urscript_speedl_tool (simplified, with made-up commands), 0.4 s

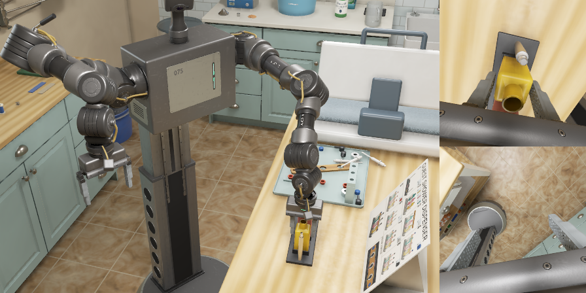R -314 823 1102, 0 100 0, -80 0 -60, 110. L 238 1140 1288, 0 100 0, -97 0 25, 54. Base. Camera 1230, -1 53 85, 100 3 0

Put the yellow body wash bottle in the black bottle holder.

right: speedl(in_tool([0.000, 0.000, 0.000, 0.00, 0.00, 0.00]), a=5)
right: rq_move(0)
left: speedl(in_tool([-0.006, 0.001, -0.038, 0.00, 0.00, -0.02]), a=5)
left: rq_move(115)
set_base([0.000, 0.000, 0.000])
